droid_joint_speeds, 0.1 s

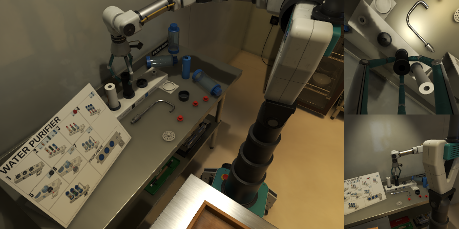R joints 83 20 -96 80 84 -81 -29, 650 -47 140, 0 0 -100, 0 100 0, 43, tips 0 -27 199, 25 14 199, -23 14 199. Torso joints 458. Base. Camera 105 692 884, 26 -62 -74, -92 -39 0

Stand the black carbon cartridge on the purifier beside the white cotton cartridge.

[0.00, 0.00, 0.00, 0.00, 0.00, 0.00, 0.00, 0.69, 0.000, -0.064, -0.002, 0.044, 0.024, -0.002, -0.052, 0.031, -0.002, 0.000, 0.000, 0.000, 0.00]
